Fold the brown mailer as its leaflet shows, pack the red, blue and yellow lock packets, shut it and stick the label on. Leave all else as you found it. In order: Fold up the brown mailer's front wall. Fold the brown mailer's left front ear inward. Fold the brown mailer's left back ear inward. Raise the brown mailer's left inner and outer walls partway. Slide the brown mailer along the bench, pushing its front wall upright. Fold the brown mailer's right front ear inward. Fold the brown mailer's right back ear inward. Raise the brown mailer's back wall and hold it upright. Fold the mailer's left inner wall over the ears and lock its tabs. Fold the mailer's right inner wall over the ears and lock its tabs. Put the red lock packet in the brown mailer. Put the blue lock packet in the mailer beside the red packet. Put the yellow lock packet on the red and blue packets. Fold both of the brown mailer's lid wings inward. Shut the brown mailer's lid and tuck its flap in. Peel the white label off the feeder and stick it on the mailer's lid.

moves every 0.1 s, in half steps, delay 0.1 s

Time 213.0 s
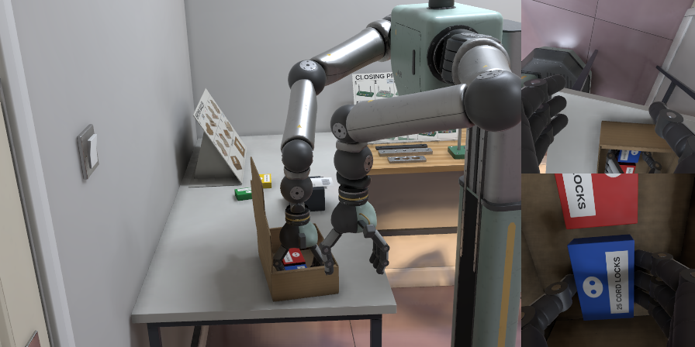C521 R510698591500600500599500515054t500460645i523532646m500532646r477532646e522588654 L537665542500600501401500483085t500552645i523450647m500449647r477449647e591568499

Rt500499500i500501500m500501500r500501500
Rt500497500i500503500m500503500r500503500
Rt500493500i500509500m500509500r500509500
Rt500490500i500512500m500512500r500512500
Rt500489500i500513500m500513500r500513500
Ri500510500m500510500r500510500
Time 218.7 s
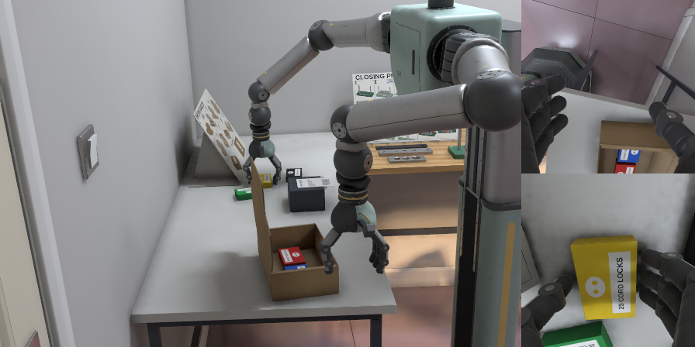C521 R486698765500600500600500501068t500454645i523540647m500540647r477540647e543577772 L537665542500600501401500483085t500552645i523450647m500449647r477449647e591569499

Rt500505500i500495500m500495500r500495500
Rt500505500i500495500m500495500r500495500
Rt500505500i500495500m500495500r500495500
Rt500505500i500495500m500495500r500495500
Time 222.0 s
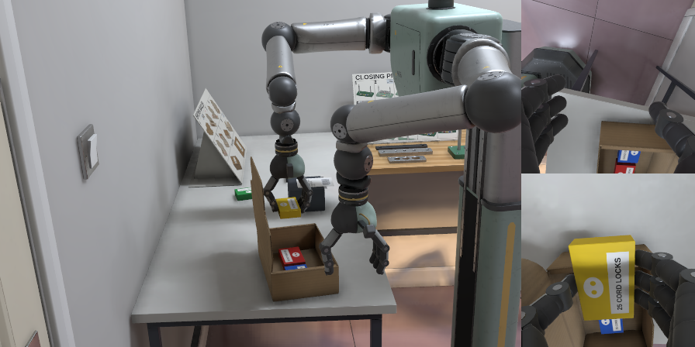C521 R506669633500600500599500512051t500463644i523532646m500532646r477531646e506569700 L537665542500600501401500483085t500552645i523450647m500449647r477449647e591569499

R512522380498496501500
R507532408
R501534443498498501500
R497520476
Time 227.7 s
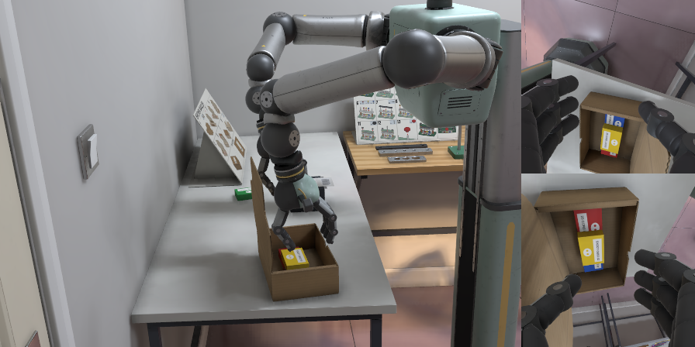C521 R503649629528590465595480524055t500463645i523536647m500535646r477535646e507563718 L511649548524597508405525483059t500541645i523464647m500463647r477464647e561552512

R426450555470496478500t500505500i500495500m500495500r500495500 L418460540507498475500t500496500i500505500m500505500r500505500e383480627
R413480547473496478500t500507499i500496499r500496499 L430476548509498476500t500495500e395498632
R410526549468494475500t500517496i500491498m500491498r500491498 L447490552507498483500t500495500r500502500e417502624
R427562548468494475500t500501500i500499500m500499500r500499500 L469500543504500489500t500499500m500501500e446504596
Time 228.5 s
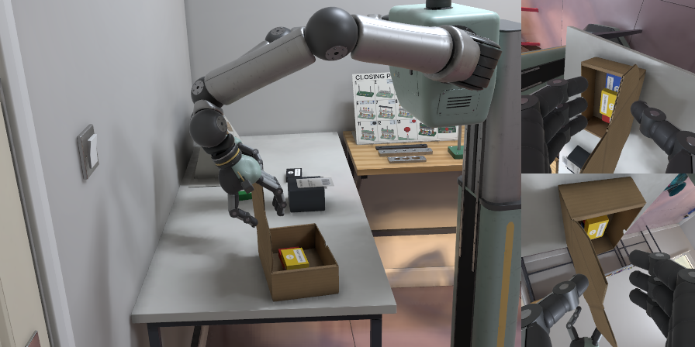C521 R479653648554555436584465542043t500470644i523530647m500530646r477530646e508574722 L492642561544588515413546485044t500533645i523471646m500471646r477471646e531545549

hold
L503500503
hold
hold
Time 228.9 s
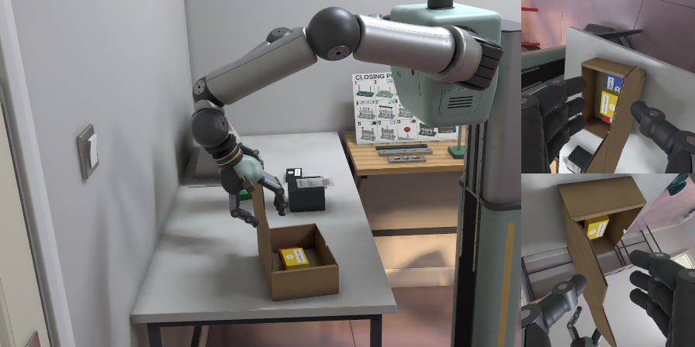C521 R479653647554555436584466542044t500469645i523530647m500530646r477530646e508575722 L492642561544588515413546485044t500532645i523470646m500470646r477470646e531545549

R505498496 L506498500
L508498501
hold
hold
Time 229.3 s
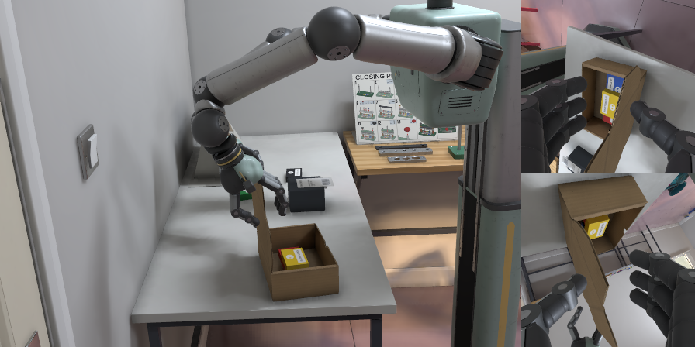C521 R479653647554555436584466542044t500469645i523530647m500530646r477530646e508575722 L493642561544588515413546485044t500532645i523470646m500470646r477470646e531545549

hold
R507512483t500503500i500497500m500497500r500497500 L503520503500506500500t500497500i500503500m500503500r500503500
R511526467498502501500t500504500i500495500m500495500r500496500 L504542505500510503500t500495500i500505500m500504500r500505500
R510532460t500504500i500495500r500496500 L505552503m500505500
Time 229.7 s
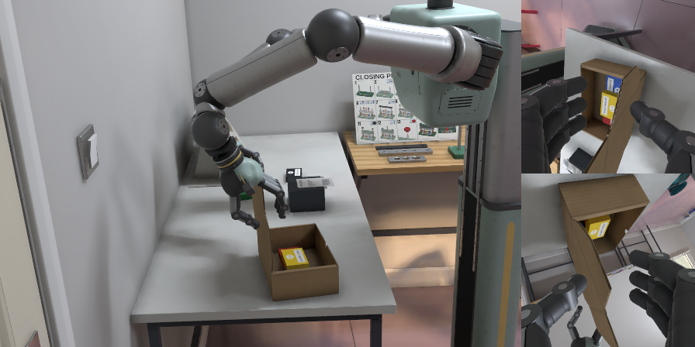C521 R480655644554555436584466542042t500470645i523529647m500529646r477529646e508576721 L492645562545588514412546487042t500531645i523472646m500471646r477471646e530546549

R507530462t500504500i500495500m500495500r500496500 L505548503500502500500t500495500i500504500m500504500r500505500
R508524469t500504500i500495500m500496500r500496500 L504540502t500495500i500504500m500504500r500504500
R506518479t500504500i500495500m500496500r500496500 L504528502t500495500i500504500m500504500r500504500
R505508490t500504500i500495500m500496500r500496500 L504512502t500495500i500504500m500504500r500504500
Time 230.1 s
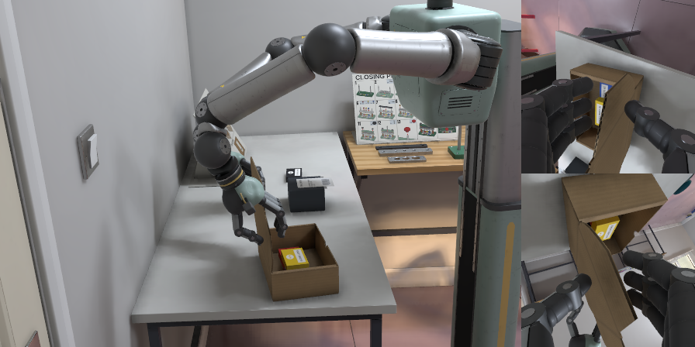C521 R481662637553555436585466541032t500474645i523523647m500523646r477524646e508581716 L493655562545588513412546489032t500526645i523477646m500476646r477477646e529552549

Rt500504500i500495500m500496500r500496500 Lt500495500i500504500m500504500r500504500
Rt500504500i500495500m500496500r500496500 L504498502t500495500i500504500m500504500r500504500
Rt500504500i500495500m500496500r500496500 Lt500495500i500504500m500504500r500504500
Rt500504500i500495500m500496500r500496500 Lt500495500i500504500m500504500r500504500
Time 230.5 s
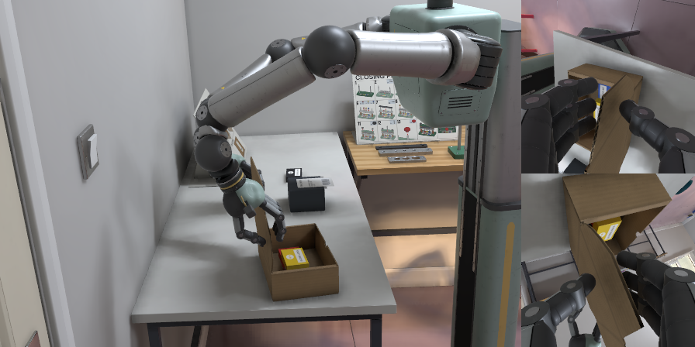C521 R481663636553555436585466541023t500478645i523517647m500519646r477519646e508582715 L493656562544589513412546489022t500520645i523481646m500481646r477481646e529553549

Rt500504500i500495500m500496500r500496500 Lt500495500i500504500m500504500r500504500
R503498500t500504500i500495500m500496500r500496500 Lt500496500i500504500m500504500r500504500
Rt500504500i500495500m500496500r500496500 Lt500496500i500504500m500504500r500504500
R507498502500508503500t500504500i500495500m500496500r500496500 L508498503500492503500t500496500i500504500m500504500r500504500
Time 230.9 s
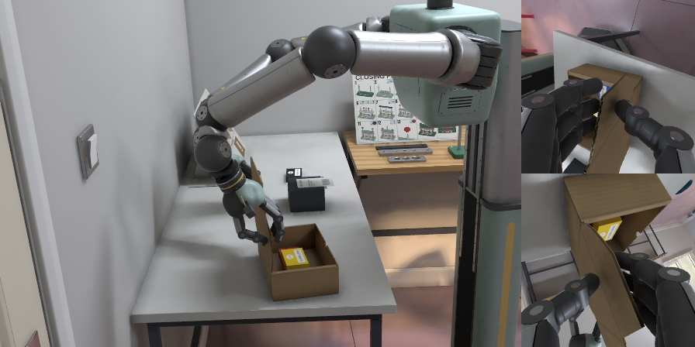C521 R481663636553555436585466541014t500483645i523511647m500514646r477515646e508582715 L493656562544589513412546489012t500515645i523486646m500485646r477486646e529553549

R511498501500518503500t500504500i500495500m500496500r500496500 L513498502500482503500t500496500i500504500m500504500r500504500
R518498503500530503500t500504500i500495500m500495500r500496500 L518496503500470503500t500496500i500504500m500504500r500505500
R521498503501538504500t500504500m500495500r500496500 L522496507498462501500t500501500i500504500m500504500r500505500
R520496504500542506500t500504500m500495500r500496500 L522498507500460503500t500501500i500504500m500504500r500501500
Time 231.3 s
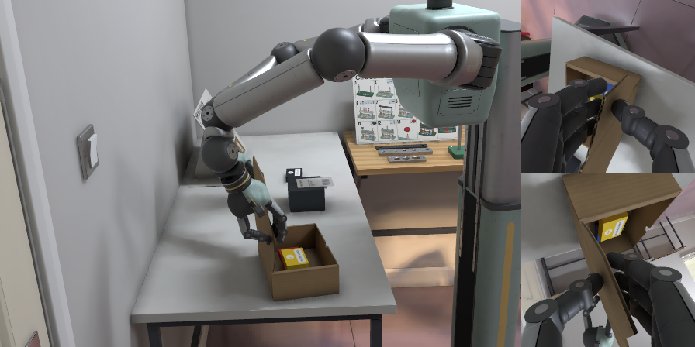C521 R483663636541556428591468526005t500487645i523506647m500509646r477511646e511586727 L495656563540589520414544474004t500512645i523490646m500490646r477490647e532554541

R520496501498544504500t500499500m500498500r500499500 L522498507498458504500i500505500m500504500r500500499
R519498497497542503500t500509496i500495498m500497498r500495498 L521500506498458504500i500501500m500502500r500502499
R519498494497542503500t500519490i500490495m500492496r500489495 L521500508500458503500t500489495i500503498m500503498r500508497
R519498494498542504500t500526485i500487493m500489494r500485493 L518500511503458503500t500479490i500508496m500508496r500514495
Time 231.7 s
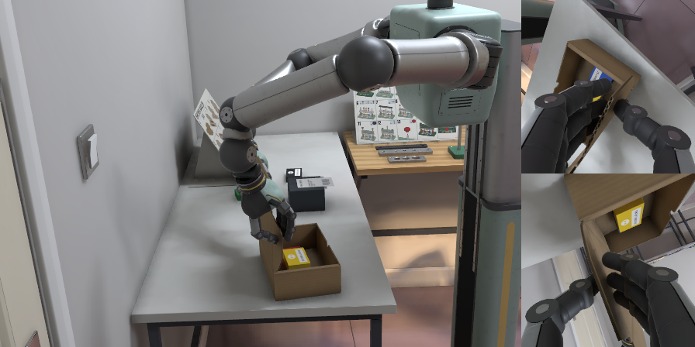C521 R486663636514557419596471497000t500487645i523502646m500505646r477511647e523595747 L499656564530591529425542448003t500514645i523494646m500494646r477489647e542556527

R519498494498542504500t500524487r500485493 L519500513501458504500t500473485i500511494m500511494r500517493
R519498491497542503500m500489495r500485493 L518500514501458504500m500511495
R520498490495542504500 L518502514501458504500t500477487m500512494r500515493
R519498486494542505500i500492496 L518502514502460506500
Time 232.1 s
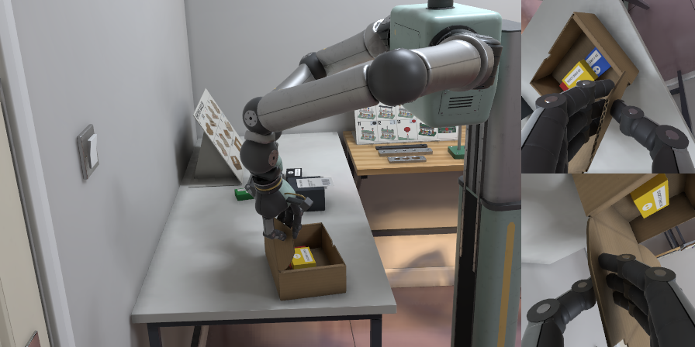C521 R488663635487556418590473467000t500489644i523499644m500505645r477510646e534600757 L502656566517591537444540427000t500510643i523497644m500495645r477492646e554560515

R521502484494542505500e527532506 L517504517504460507500i500510496
R520502483494542508500e523536499 L516506518502460509500t500478488i500510495
R520502483494542508500 L514508519502460509500
R518502481492540507500 L516508521504460510500
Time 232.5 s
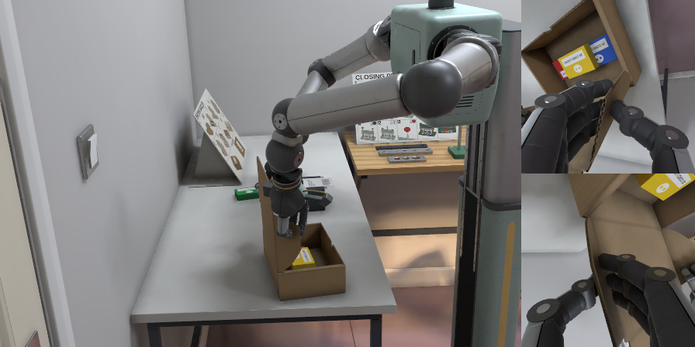C521 R491663634459553426577476440000t500489644i523499644m500504645r477510646e540606760 L505656569500591541466538414000t500510643i523496645m500495645r477493646e567564507

R517502480492540507500 L514508519505458509500i500512494r500512495e546512483
R514502480492540507500 L510508520505460509500
R514502480491540508500 L508508522505460509500
R513504481489540509500 L508508522507460508500
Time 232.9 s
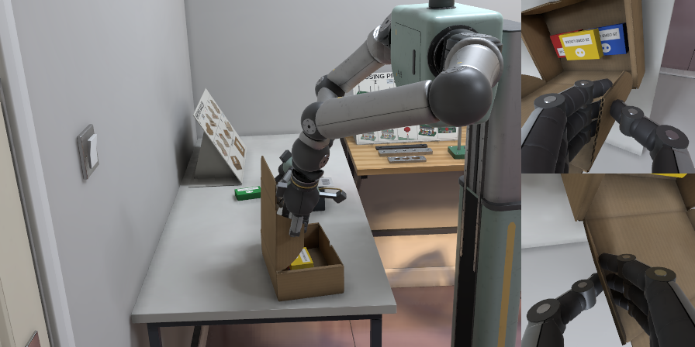C521 R493664632436548440556476421000t500489644i523500644m500504645r477509646e546619755 L507657573482590540492539408000t500510643i523495645m500495645r477494646e577567502

R517506483489538512500e534592409 L510510520506462510500i500514492r500510495
R522514486490528522500e540580415 L520518520504472520500
R527520492491518535500e548564431 L529526517501480531500
R530526498492512542500e549548449 L534532518499488538500
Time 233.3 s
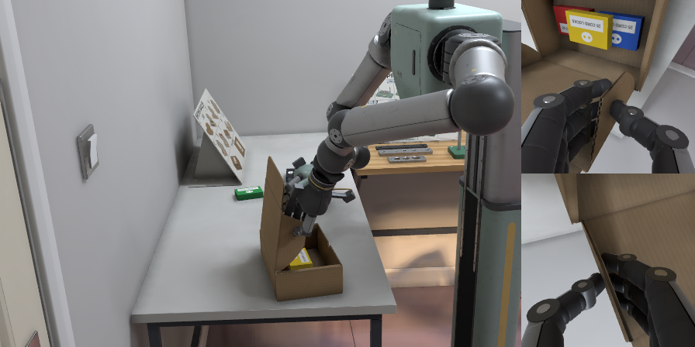C521 R497665630418535454538474411000t500489644i523500645m500505645r477508646e554637740 L510659576461585536511543410000t500509643i523495645m500494645r477494646e586571500

R528530499493506543500e538536461 L533536516499496541500
R524530500499494541500 L532540512496502541500
R518530503503486537500 L529540509490506538500t500479489i500516491m500513494r500510496
R511524504507484529500i500489495 L522532504488508529500
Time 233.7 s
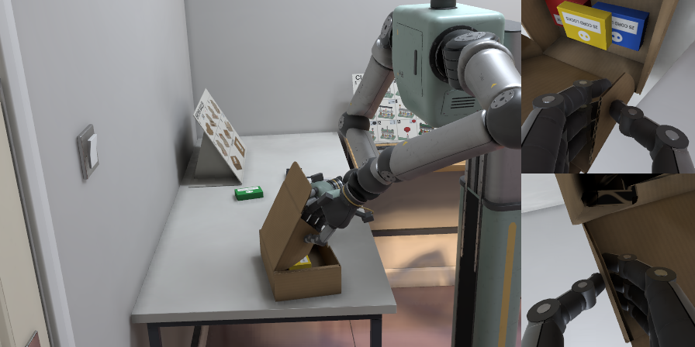C521 R502670631411507455544484412000t500489644i523501645m500505645r477508645e562644733 L517665577437571532502543410000t500509643i523494645m500494645r477494645e599576498

R507516502509484519500 L515526502490510519500
R504510499 L508516503494508511500
Rt500522488i500486493r500488495
hold
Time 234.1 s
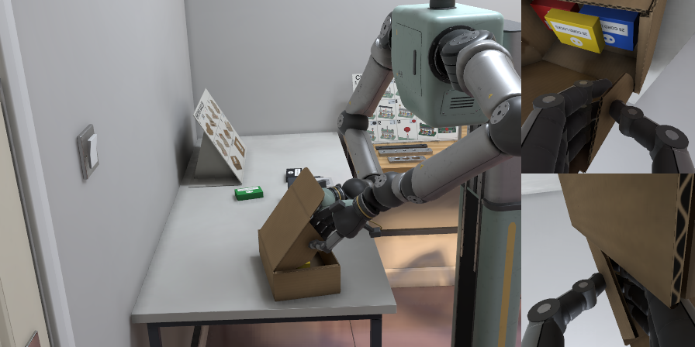C521 R503672632415499448552492415000t500490643i523502646m500505646r477508645e561643735 L519668577429564530494537407000t500509643i523495645m500494645r477493646e601580498

L501506504
L501498502500500500500t500480490i500516491
hold
hold
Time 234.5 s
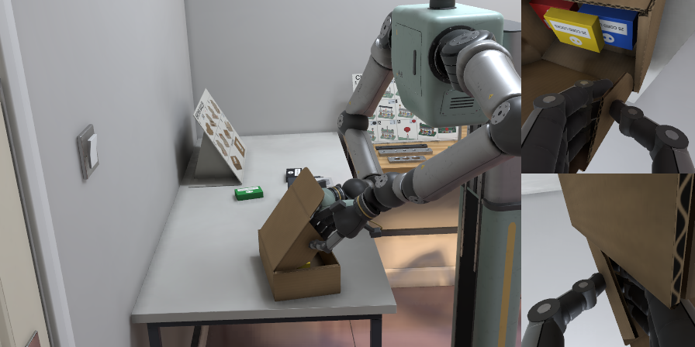C521 R503672632414499448552492415000t500490643i523502646m500505646r477508645e561643735 L519668577429564530494537407000t500509643i523496645m500494645r477493647e602580498

Ri500485491m500488494
hold
L501498502500500500500
hold
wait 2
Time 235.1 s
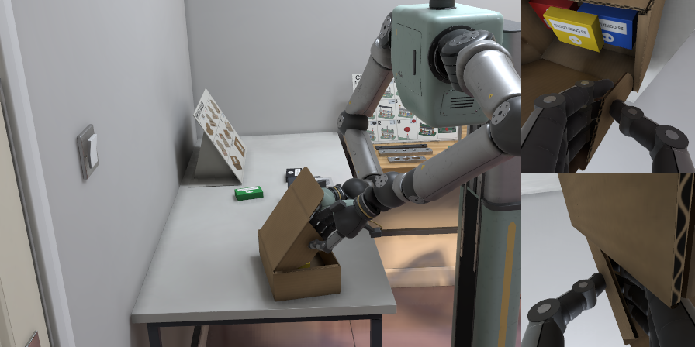C521 R503672632414499448552492415000t500490643i523502646m500505646r477508645e561643735 L519668577429564530494537407000t500510643i523496644m500494645r477492647e602580498

L501500504t500485493i500511494m500510495r500510496
L501504504500502500500t500495498i500504498m500504499r500503499
L502506506500504500500t500501500i500499500m500499500r500499500
L502506506
Lt500501500m500499500r500499500
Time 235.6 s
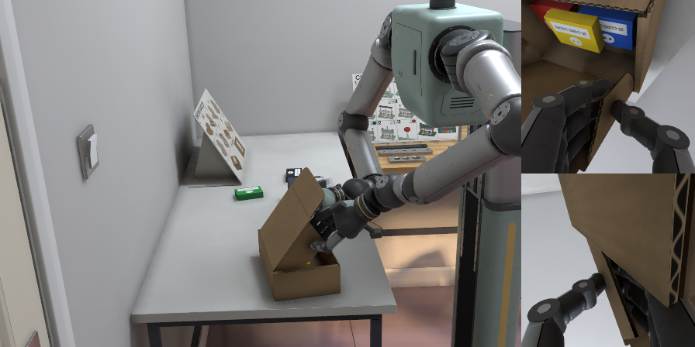C521 R503672632414499448552492415000t500490644i523502646m500505646r477508645e562643735 L519668577429563531493537407000t500511643i523494645m500493646r477492647e602580498

L501504504500502497500t500501500i500500499r500499500
Lt500503500i500498500m500497500r500497500
Lt500508500i500490500m500491500r500491500
Rt500521489i500484491r500489496 Lt500514501i500486501m500488500r500488500
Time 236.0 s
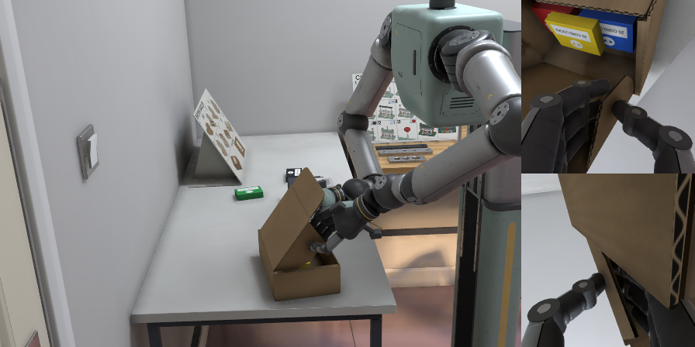C521 R503672632414499448552492415000t500490643i523502646m500505646r477508645e562643735 L519669577430564531492537407004t500513643i523493645m500491646r477490647e601580498

Lt500519501i500484502m500486501r500487500
Lt500521500i500486501m500486501r500487500
Lt500514501i500487501m500487501r500488500
Lt500510500i500487500m500487500r500488500
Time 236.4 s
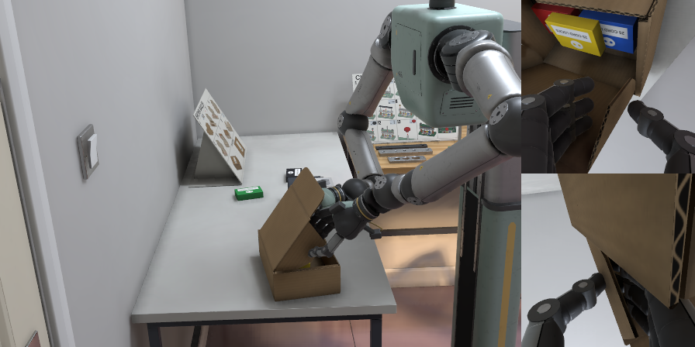C521 R503672632414499448552492415000t500490644i523502646m500505646r477508645e562643735 L519669577430564531492537407039t500533644i523475646m500475647r477475647e601580498

Lt500504500r500491500
Lt500501500m500494500
Ri500483490
L501498502
hold
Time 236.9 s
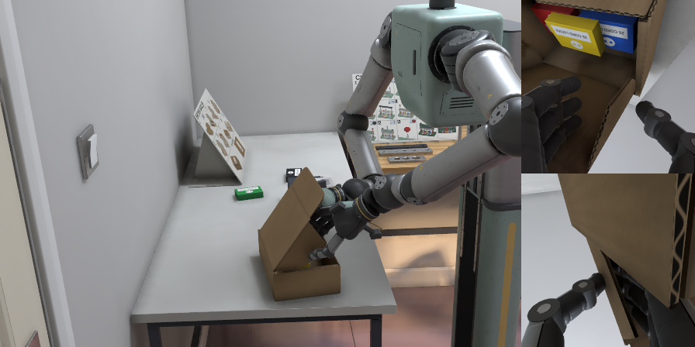C521 R503672632414499448552492415000t500490644i523502646m500505646r477508645e562643735 L519669577430564531492537407056t500538645i523465646m500465647r477465647e601580498

L506492500
L521464500497506500500
L534438499493512498500
R503502497 L529440485486526493500
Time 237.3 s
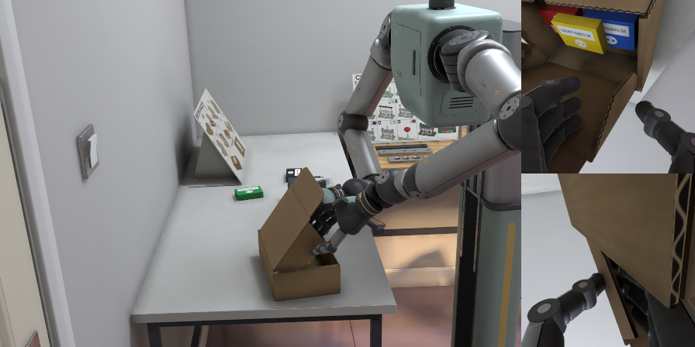C521 R503672632415499448552492415000t500490644i523502646m500505646r477508645e562643735 L522664577431565533490536407056t500538645i523464646m500464647r477464647e605578498

L516456470479538489500
L501468456473544484500
L488476450470550481500
L475478447470554481500
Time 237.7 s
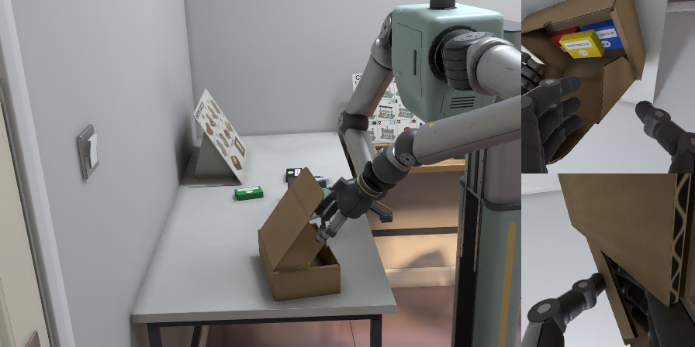C521 R503672632414499448552492415000t500490644i523502646m500505646r477508646e561643735 L525655570447576538466522409056t500538645i523464646m500464647r477464647e617571498

Ri500482489r500490496 L468478451469554482500
L458468465467554481500
L446454487467554481500
Re500500500 L436444509469554482500e340468526
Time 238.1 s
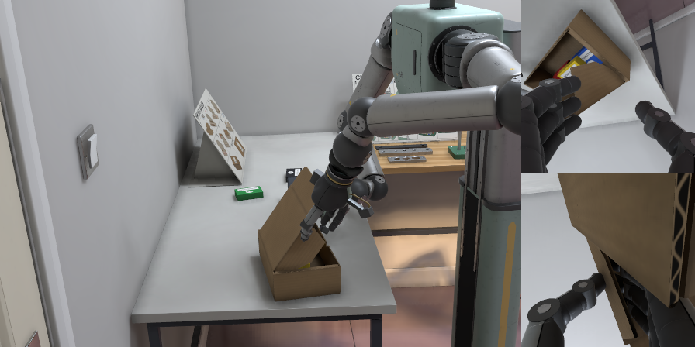C521 R503672632414499448552492415000t500490644i523502646m500505646r477508646e561643735 L518650561473590536434510426056t500538645i523464646m500464647r477464647e603571497

L433442524469554482500e331452547
L444448552471550483500e339434562
L470468593477540486500e356418581
L488480620481532490500e375408594
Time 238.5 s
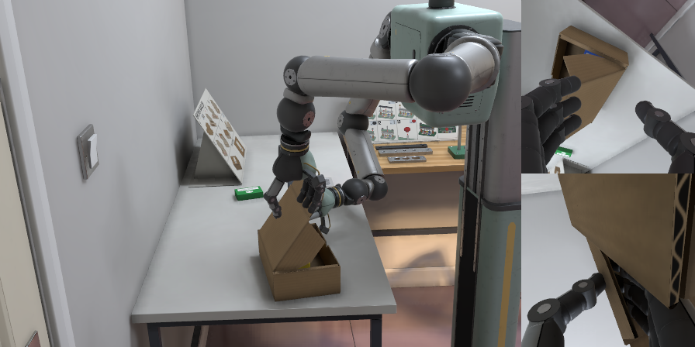C521 R503672632414499448552492415000t500490644i523502646m500505646r477508646e562643735 L506640568496597522412507454056t500538645i523464646m500464647r477464647e570561506

L497486627482528492500e387422605
L499490626485526492500e397436617
L497492627485524492500e407448627
L502496626486522493500e418466631
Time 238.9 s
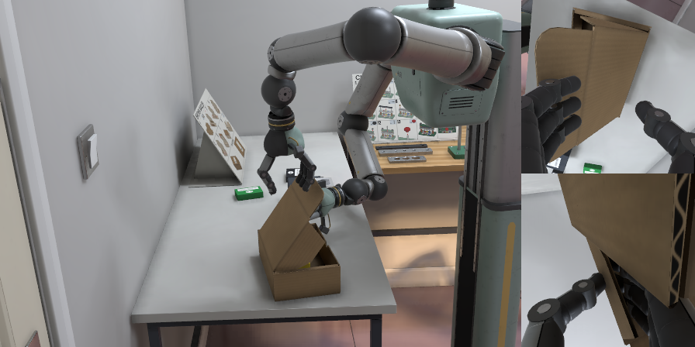C521 R503672632414499448552492415000t500490644i523502646m500505646r477508646e562643735 L505638595506599509404508473056t500538645i523464646m500464647r477464647e545544528

Rt500520490i500481488r500491497 L509506625490520495500e432488623
L522516598495514497500
L536526551
L542534514
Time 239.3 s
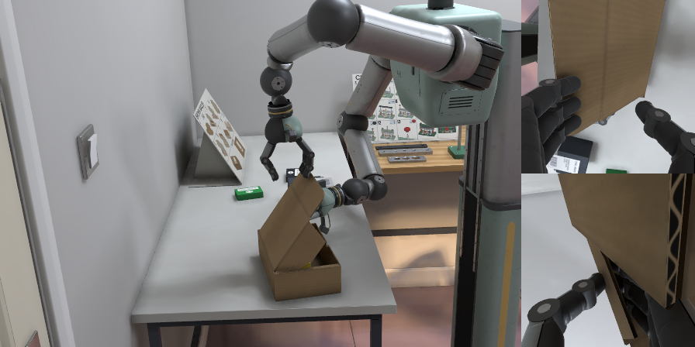C521 R503672632415498448552491415000t500490644i523502646m500505646r477508646e562643735 L508640618510599501402510484056t500538645i523464646m500464647r477464647e530540553

L538542501500500503500r500499500
L531550499498500510500m500499500
L520558498496502520500
L510554496496502522500m500498500r500497500
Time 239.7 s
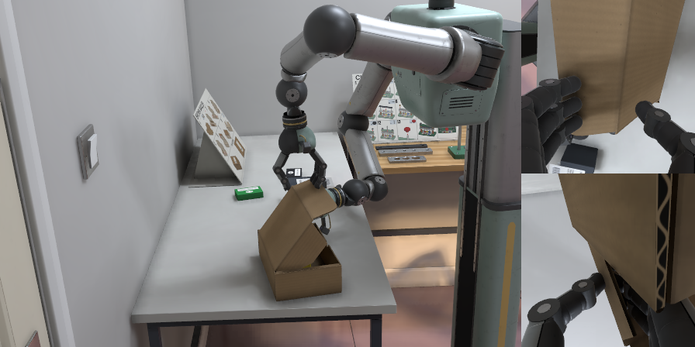C521 R504673632415498448552492415000t500489644i523502646m500505646r477508645e562643735 L515649620506600500401506484055t500538645i523464646m500465646r477465646e528545554

L502542496496500517500
L499526496498500510500
Lr500498501
L500504497r500500501
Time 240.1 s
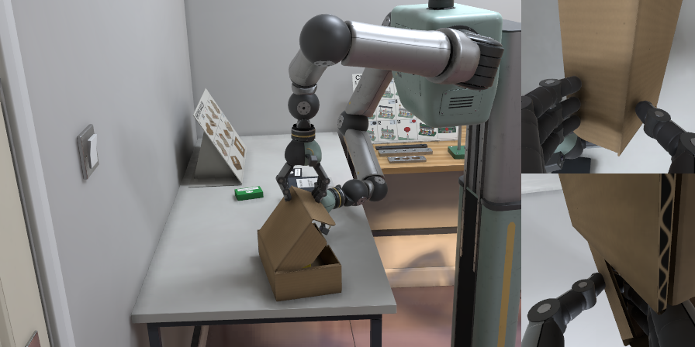C521 R503673632415498448552493415000t500489644i523502646m500505646r477508645e562643735 L515656620496600499401496484056t500538645i523465646m500464646r477463646e527549556

Li500498501m500501500r500501500
hold
Rt500511495i500490494m500494497r500496499
Rt500501500i500499500m500500501r500499500 Lr500501500
Rt500499500i500501500m500501500r500501500
hold
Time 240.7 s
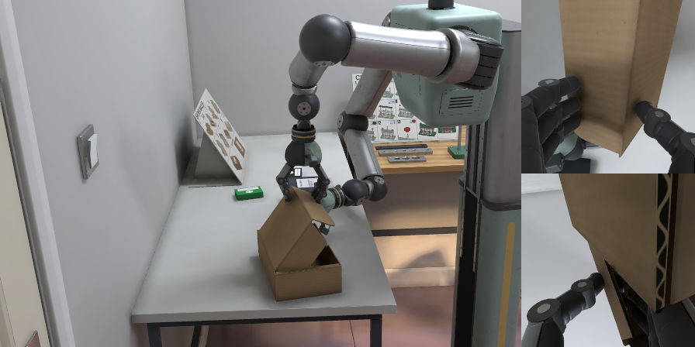C521 R503673631415498447553493415000t500488645i523503646m500506646r477508646e562643735 L515656620496600498401495484056t500538645i523464647m500464646r477463647e527549556

Rt500500499i500501499m500501499r500501499 Lr500501500
Rt500500499m500501500r500501500
Rt500496500i500506500m500505500r500505500
Rt500490500i500513501m500511501r500509501
Rt500485500i500517501m500514501r500513501
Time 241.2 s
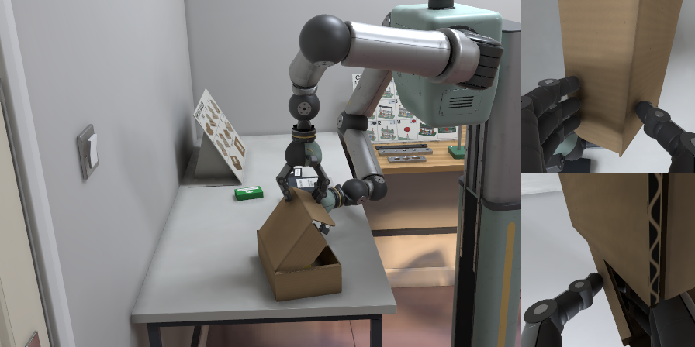C521 R503673631415499447553493415004t500486644i523505645m500507646r477510645e562643735 L515656620496600498401495484056t500538645i523464647m500464646r477463647e527549556

Rt500486501i500517501m500515501r500514501 Lr500502500
Rt500487500i500515500m500514500r500513500
Rt500489500i500514500m500513500r500513500
Rt500488500i500513500m500513500r500512500 Li500500501m500501501
